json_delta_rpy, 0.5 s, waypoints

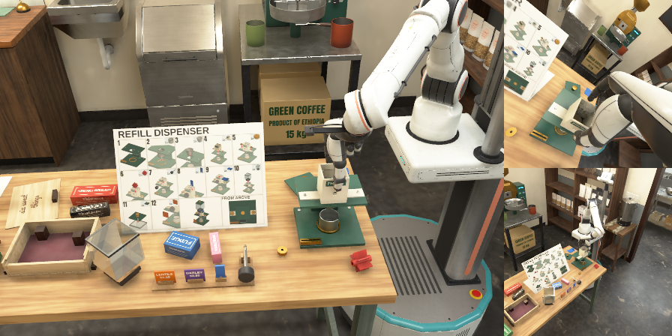R 470 344 210, 0 0 -100, 0 -100 0, 58, tips 21 12 176, 21 120 178, 9 62 105, -14 57 94, -31 56 85. Base. Camera 705 1273 940, -2 -80 -61, -100 5 -3

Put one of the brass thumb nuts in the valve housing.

{"arm": {"position": {"x": 59.5, "y": 39.6, "z": 128.3}, "rotation": {"roll": 8.1, "pitch": -7.6, "yaw": -5.8}, "grip": 0.20, "thumb": {"thumb_x": 0.1, "thumb_y": 21.3, "thumb_z": 0.1}, "index": {"index_x": 0.1, "index_y": -21.2, "index_z": 0.1}, "middle": {"middle_x": 0.0, "middle_y": 0.0, "middle_z": -0.6}, "ring": {"ring_x": -0.1, "ring_y": 0.1, "ring_z": -0.2}, "little": {"little_x": 0.7, "little_y": -0.3, "little_z": -0.3}}, "base": {"forward": -0.2, "left": 0.1, "turn_left": 0.0}}
